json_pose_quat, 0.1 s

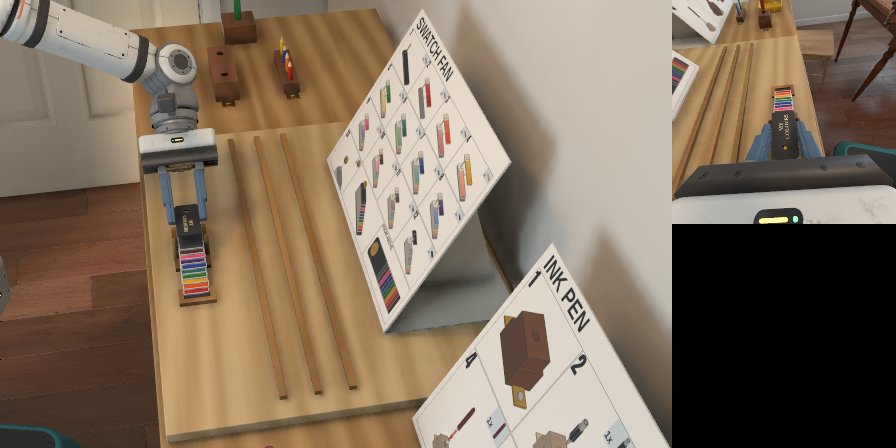R 538 40 73, 22 -73 -65, -96 -28 -1, 35. Camera 861 -1154 1003, -7 79 -61, 100 9 0
{"arm": {"position": [0.538, 0.040, 0.073], "rotation": [0.248, 0.722, -0.549, 0.340], "gripper": 0.035}}

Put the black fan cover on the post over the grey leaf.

{"arm": {"position": [0.539, 0.039, 0.071], "gripper": 0.025}}
